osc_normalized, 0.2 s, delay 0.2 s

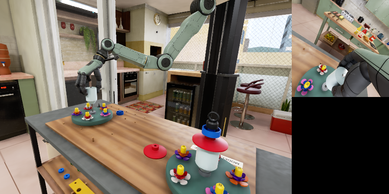R 746 30 168, -1 1 -100, 88 47 0, 48, tips 19 22 149, 31 89 150, 7 90 150, -13 52 67. Base. Camera 725 826 345, -33 -91 -26, -94 33 3

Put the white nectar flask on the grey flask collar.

[-0.012, -0.005, -0.005, 0.000, 0.000, 0.000, 0.42, 0.009, 0.000, -0.002, 0.000, 0.000, 0.000, 0.006, -0.004, -0.002, 0.000, 0.000, 0.000, 0.000, 0.000, 0.000]
